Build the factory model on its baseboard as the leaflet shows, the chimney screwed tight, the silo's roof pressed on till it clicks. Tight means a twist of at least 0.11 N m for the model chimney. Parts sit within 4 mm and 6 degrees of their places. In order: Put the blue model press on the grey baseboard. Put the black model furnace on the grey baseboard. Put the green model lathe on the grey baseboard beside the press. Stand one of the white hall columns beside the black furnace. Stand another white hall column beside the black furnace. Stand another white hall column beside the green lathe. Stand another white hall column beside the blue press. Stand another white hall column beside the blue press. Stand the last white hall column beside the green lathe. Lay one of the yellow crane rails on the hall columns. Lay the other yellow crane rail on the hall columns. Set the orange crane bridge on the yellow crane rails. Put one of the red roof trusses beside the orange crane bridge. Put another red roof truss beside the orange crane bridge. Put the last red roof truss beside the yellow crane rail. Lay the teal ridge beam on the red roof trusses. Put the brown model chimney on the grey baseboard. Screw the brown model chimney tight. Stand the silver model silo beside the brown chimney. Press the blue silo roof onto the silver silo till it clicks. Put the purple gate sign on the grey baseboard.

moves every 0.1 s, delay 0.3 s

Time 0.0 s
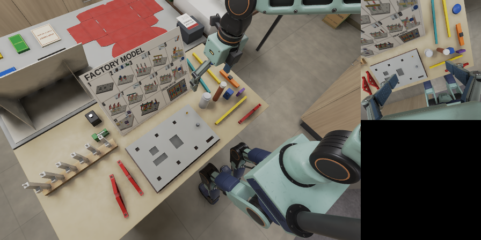C567 R543622342500600500583499556138e604517290

hold
R500498500
R500492500e500492500
R500484500e500483500
R500477500e500478500
R500473500e501478499
R500476500e501479499
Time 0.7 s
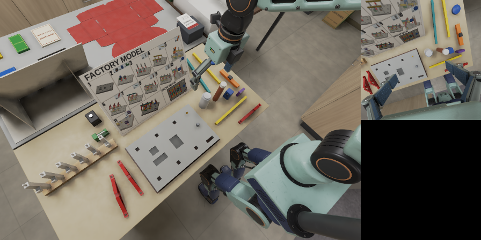C567 R543620342500600500583499556138e604516290

R500479500e500479500
R500480500e500479500
R500480500e500479500
R500480500e500479500
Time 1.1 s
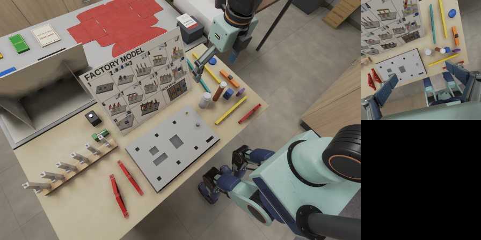C567 R543609342500600500583499556138e604506290

R500481500e499479501
R500486500e498480502
hold
R500499500
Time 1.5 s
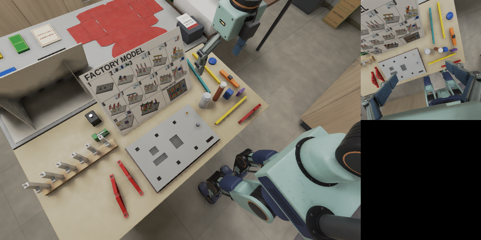C567 R543600342500600500583499556138e604497290

hold
hold
hold
R506507503500499500460
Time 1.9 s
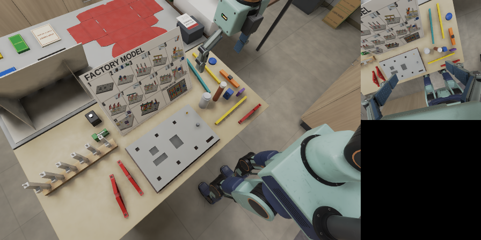C567 R543598342500600500583499556138e603492290

R513516508500498500460
R523527514500497500460
R532537519500497500460
R536542521500496500460
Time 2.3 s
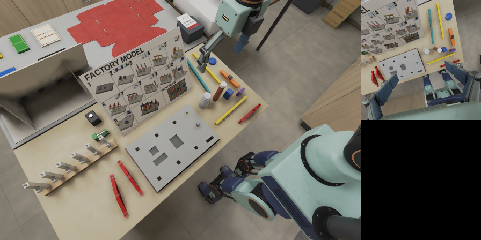C567 R544600343501600500582499557132e604492290

R537543522500495500460
R538544522500495500467
R538544522501496500500
R538544522501496500500
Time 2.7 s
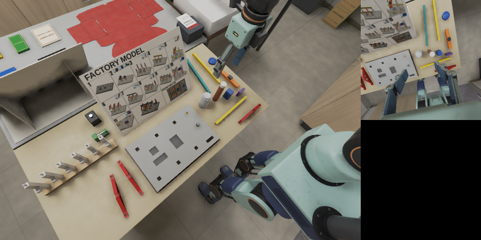C567 R558616351500600500579500562077e603493296

R536543521501495500500
R532546519501496500500
R525548515501497500500
R515548509
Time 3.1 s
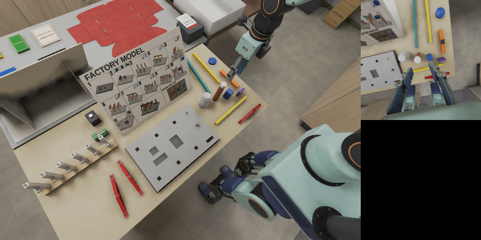C567 R574635360500600499574500567052e602498309

R505547503
R500537500
R499526500
R500513500
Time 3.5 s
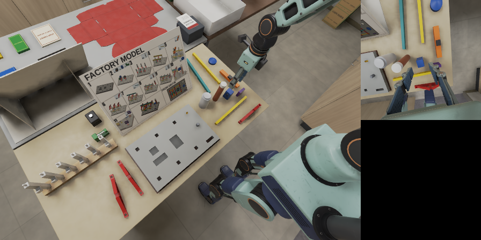C567 R583656366500600499572501570052e601508325

hold
hold
hold
hold
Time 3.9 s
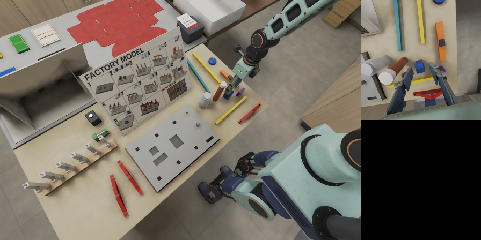C567 R583666366500600500572500570052e598516333

R499508498500499500500
R498517496
R498522497
R499520499
R500512500
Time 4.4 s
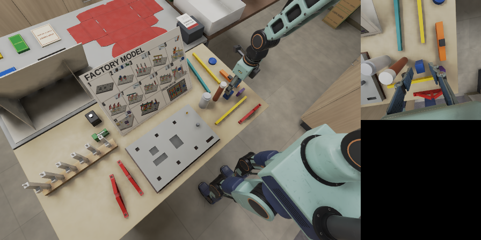C567 R583667365500600500571500570052e597517334

hold
R500500500
R500500499500499500460
R500500500500499500460
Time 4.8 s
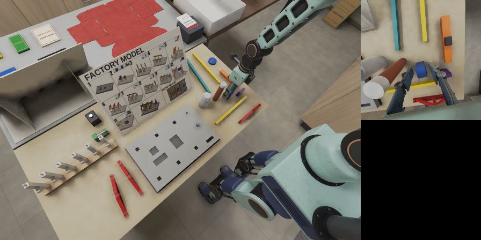C567 R583675365500600500571500570052e595522338

R500500500500500500460
R500500500500501500460
hold
hold
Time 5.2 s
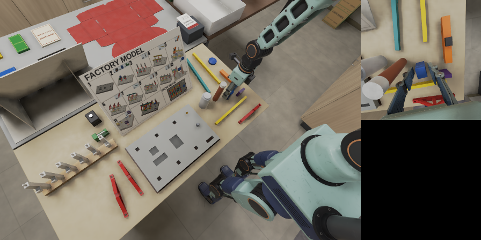C567 R583675365500600500570500571040e595522338

R500498500
R500489500
R500478500
R500466500
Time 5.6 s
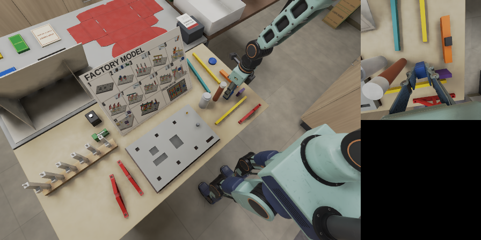C567 R583675365500600500571500570027e595522338

R500459500
R500455500
R500454500
R500455500
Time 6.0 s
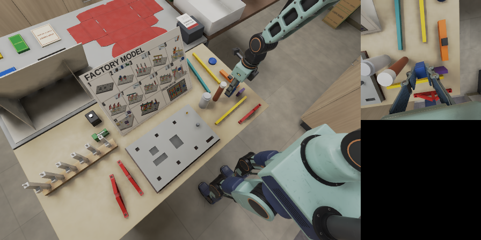C567 R583666365500600501571500570027e597516333

R500457500
R500464500
R500473500
R499486500
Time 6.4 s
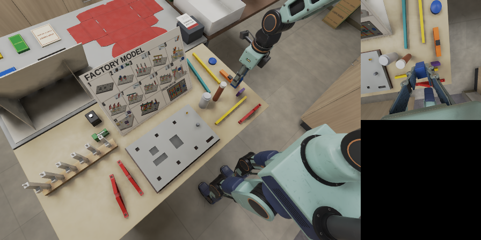C567 R583646365500600501571500570027e603504319

R499496501
hold
hold
hold
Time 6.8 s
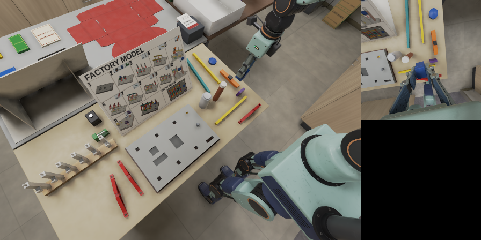C567 R583634364500600500571500570027e606499311

B500501500
B500504500
B500507501
B500510501
B500513501
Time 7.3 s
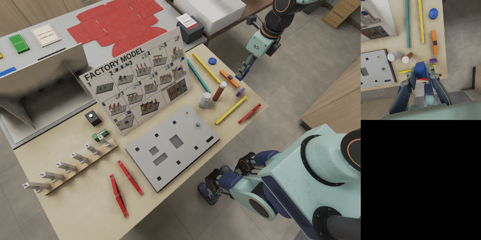C567 R583634365500600500571500570027e606499311

B499516502
B499518502
R500499499 B500520502
B500523502
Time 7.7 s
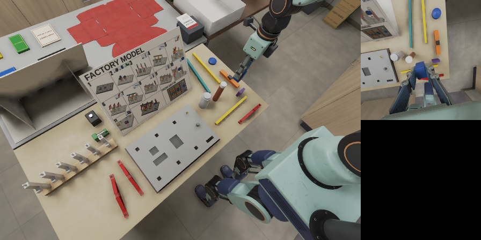C567 R579634362500600500571500571027e603499309

B499525503
B499528503
B499530503
B499531503
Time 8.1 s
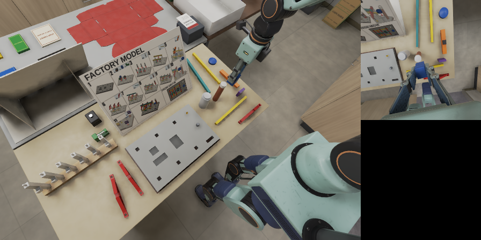C567 R571634357500600500570500571027e595499304

B499533504
B499534504
B499536504
B500537504
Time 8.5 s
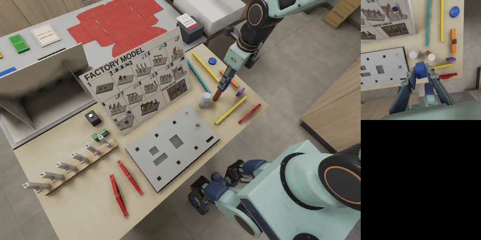C567 R560634349500600500570500572027e585499296

B500538504
B499539504
B499539504
B499539504
